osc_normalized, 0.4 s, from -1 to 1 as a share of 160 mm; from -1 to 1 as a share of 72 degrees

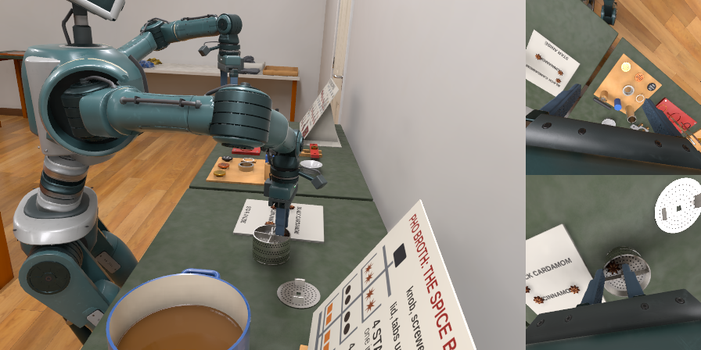R 439 -230 75, 0 -1 -100, -56 -83 1, 33. L 424 240 310, 0 0 -100, 0 100 0, 110. Base. Camera 100 -1020 531, 32 88 -36, 95 -32 4

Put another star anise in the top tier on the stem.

[0.032, -0.010, 0.150, 0.000, 0.000, 0.000, 0.42, 0.000, 0.000, 0.000, 0.000, 0.000, 0.000, -1.00, 0.000, 0.000, 0.000]
